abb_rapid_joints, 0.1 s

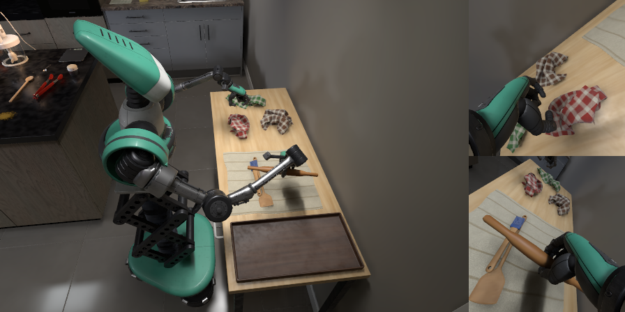R joints 54 16 -33 71 67 -88 -51, 556 -64 972, -1 -1 -100, 15 99 -1, 23, tips 15 26 124, 20 64 125, 4 65 125, -12 65 121, -28 61 109. L joints -10 50 25 122 50 -79 14, 420 409 989, -1 -1 -100, -100 -7 1, 19, tips 17 -23 106, 17 -71 107, 7 -43 74, -10 -40 66, -21 -39 59. Torso joints 318. Base. Camera 268 -848 1863, 7 71 -70, 99 -10 0
T_ROB_R: MoveAbsJ [54.3,16.4,-33.1,71.3,67.3,-87.7,-50.8], vmax, fine, tool0;
T_ROB_R: g_MoveTo 23.0;
T_ROB_R: Set_thumb [14.7,26.5,124.3];
T_ROB_R: Set_index [20.5,64.5,125.3];
T_ROB_R: Set_middle [4.3,64.6,125.0];
T_ROB_R: Set_ring [-12.4,64.5,121.4];
T_ROB_R: Set_little [-28.3,61.2,108.8];
T_ROB_L: MoveAbsJ [-9.8,50.2,24.8,121.7,50.0,-79.2,14.1], vmax, fine, tool0;
T_ROB_L: g_MoveTo 18.6;
T_ROB_L: Set_thumb [16.7,-23.3,106.1];
T_ROB_L: Set_index [16.8,-70.7,107.4];
T_ROB_L: Set_middle [6.7,-43.2,73.7];
T_ROB_L: Set_ring [-9.7,-40.4,66.2];
T_ROB_L: Set_little [-21.4,-38.7,59.4];
Set_torso [318.0];
Set_base [0.0,0.0,0.0];

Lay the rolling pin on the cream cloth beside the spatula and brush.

T_ROB_R: MoveAbsJ [51.5,17.5,-33.3,77.6,63.3,-85.4,-41.0], vmax, fine, tool0;
T_ROB_R: g_MoveTo 8.4;
T_ROB_R: Set_thumb [13.6,47.7,117.3];
T_ROB_R: Set_index [20.2,51.9,121.5];
T_ROB_R: Set_middle [3.9,59.7,123.5];
T_ROB_R: Set_ring [-12.7,61.4,120.7];
T_ROB_R: Set_little [-28.2,60.6,108.5];
T_ROB_L: MoveAbsJ [-9.9,50.2,24.9,121.7,50.0,-79.2,14.1], vmax, fine, tool0;
T_ROB_L: g_MoveTo 18.9;
T_ROB_L: Set_thumb [16.6,-23.4,106.0];
T_ROB_L: Set_index [16.6,-70.5,107.8];
T_ROB_L: Set_middle [6.7,-43.2,73.9];
T_ROB_L: Set_little [-21.0,-39.2,59.2];
Set_base [0.0,-0.1,0.0];
